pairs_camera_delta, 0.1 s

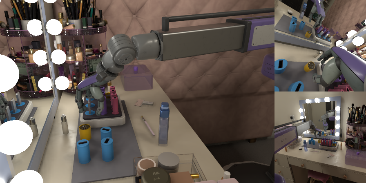R -151 59 704, -1 92 39, -92 -16 37, 44, tips 15 18 122, 24 77 123, 6 77 123, -9 31 79, -18 32 70. Camera 447, 0 -92 -40

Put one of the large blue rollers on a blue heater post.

position x=-2 y=+34 z=-47 rotation rx=+0.1 ry=-0.9 rz=-0.5 thumb thumb_x=+0 thumb_y=+0 thumb_z=+0 index index_x=+0 index_y=+0 index_z=+0 middle middle_x=+0 middle_y=+0 middle_z=+0 ring ring_x=+0 ring_y=+0 ring_z=-1 little little_x=+1 little_y=+1 little_z=+0
